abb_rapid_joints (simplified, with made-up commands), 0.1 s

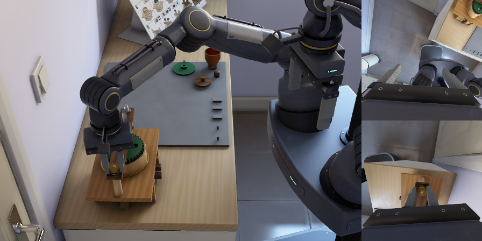R joints -8 68 36 44 -51 87 -49, 626 -25 187, -1 0 -100, 100 -10 -1, 24. L joints -23 -11 7 88 -17 112 24, 268 220 493, 0 0 -100, 0 -100 0, 110. Torso joints 585. Base. Camera 653 864 1070, -17 -74 -65, -97 25 -4
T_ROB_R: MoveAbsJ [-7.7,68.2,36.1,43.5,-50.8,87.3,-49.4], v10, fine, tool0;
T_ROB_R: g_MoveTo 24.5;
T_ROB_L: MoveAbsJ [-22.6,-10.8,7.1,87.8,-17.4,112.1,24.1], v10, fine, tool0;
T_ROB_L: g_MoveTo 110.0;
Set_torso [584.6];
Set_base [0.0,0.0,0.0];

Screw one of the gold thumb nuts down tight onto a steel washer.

T_ROB_R: MoveAbsJ [-8.8,67.2,31.9,43.7,-46.9,85.9,-21.4], v200, fine, tool0;
T_ROB_R: g_MoveTo 0.5;
Set_base [-0.1,-0.1,0.0];
